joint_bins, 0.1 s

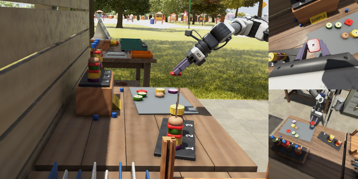R joints 78 108 -87 114 -115 67 72, 798 -219 184, 63 -32 -71, -44 -90 0, 41. Torso joints 569. Base. Camera 1358 780 403, -34 -90 -26, -94 34 3

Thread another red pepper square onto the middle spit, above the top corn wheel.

112 130 127 122 128 136 138 88 128 128 128 128
